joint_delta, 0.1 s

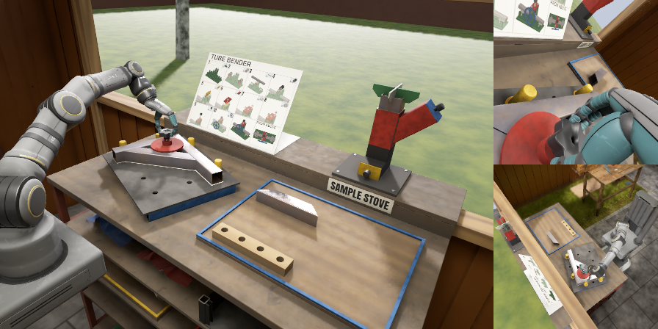R joints -38 61 -39 36 -8 95 94, 584 120 128, -1 -9 -100, 17 -98 8, 42, tips 11 11 104, 17 65 105, 4 66 105. Torso joints 457. Base. Camera -133 -716 604, 72 50 -48, 59 -81 4

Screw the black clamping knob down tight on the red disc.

R539547506399517571520485t503514498i500492499m500495499 B500500500
